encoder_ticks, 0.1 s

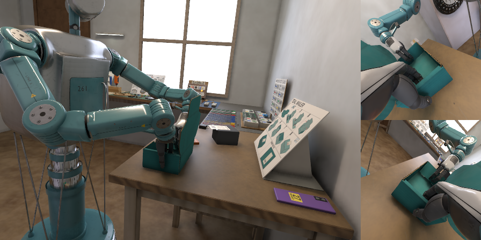R joints 56 22 -43 75 76 -81 -58, 529 -102 832, 0 0 -100, -1 100 0, 3, tips 16 38 124, 22 56 125, 5 56 125. L joints 63 29 -58 78 86 -71 -53, 526 101 839, 0 0 -100, -3 100 0, 41, tips 15 -20 124, 21 -75 126, 4 -78 126. Torso joints 276. Base. Camera 743 -734 1152, -25 94 -23, 96 28 8
2685,2298,1557,2903,2910,1125,1385,3,16,38,124,22,56,125,5,56,125,2768,2376,1383,2940,3028,1241,1450,41,15,-20,124,21,-75,126,4,-78,126,276,0,0,2048

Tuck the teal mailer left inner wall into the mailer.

2685,2298,1557,2903,2910,1125,1385,0,20,66,111,20,40,117,5,44,119,2767,2377,1384,2938,3029,1240,1446,40,15,-23,124,21,-77,125,4,-78,126,276,0,0,2048
